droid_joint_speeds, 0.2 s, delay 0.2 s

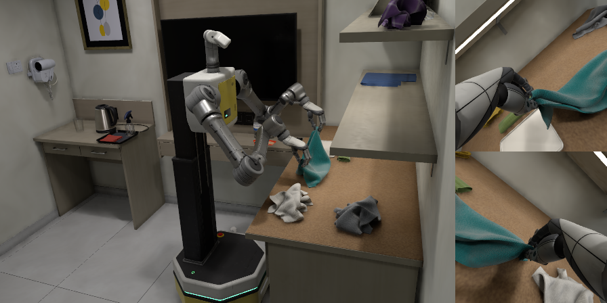R joints 41 28 -73 130 5 -107 87, 489 -24 109, 8 0 -100, 100 0 8, 2, tips 19 51 134, 24 71 134, 7 68 135, -11 66 132. L joints 7 44 -10 142 32 -90 33, 502 304 179, 8 -2 -100, -98 18 -8, 3, tips 18 -48 134, 25 -70 135, 7 -63 137, -11 -60 132. Torso joints 765. Base. Camera 884 -1787 887, -37 85 -36, 92 38 -7

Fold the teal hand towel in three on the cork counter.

[-0.12, -0.02, -0.11, 0.02, -0.07, -0.01, 0.05, 1.00, 0.000, 0.000, 0.000, 0.000, 0.000, 0.000, 0.000, 0.000, 0.000, 0.000, 0.000, 0.000, -0.10, -0.11, -0.25, -0.04, -0.20, 0.07, -0.07, 0.99, 0.000, 0.000, 0.000, 0.000, 0.000, 0.000, 0.000, 0.000, 0.000, 0.000, 0.000, 0.000, 0.001, 0.000, 0.000, 0.00]
